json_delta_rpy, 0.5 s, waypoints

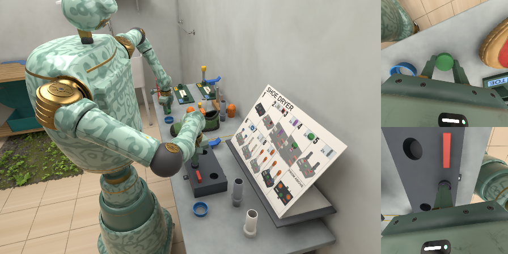R 372 -13 84, -1 0 -100, -86 -51 0, 0. L 157 537 15, -1 1 -100, 29 96 0, 41. Base. Camera 443 -743 772, -9 82 -57, 100 8 -5

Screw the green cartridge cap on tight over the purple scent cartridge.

{"right": {"position": {"x": 7.6, "y": -28.5, "z": 50.8}, "rotation": {"roll": 0.1, "pitch": 0.2, "yaw": 0.1}}, "left": {"position": {"x": 10.7, "y": -15.2, "z": 95.0}, "grip": 0.29}}
